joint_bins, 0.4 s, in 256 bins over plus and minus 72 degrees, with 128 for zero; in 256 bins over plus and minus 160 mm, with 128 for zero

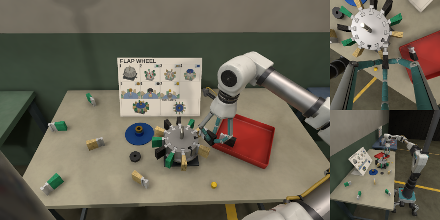R joints 115 70 -95 110 -78 98 -55, 448 -295 165, 3 3 -100, 10 -99 -3, 16, tips 0 -14 198, 13 8 199, -11 7 199. Torso joints 296. Base. Camera -2 -86 752, 72 -4 -69, -5 -100 1

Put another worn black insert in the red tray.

125 128 126 103 123 128 86 1 128 128 128 128 127 128 128 128 128 128 128 128 128
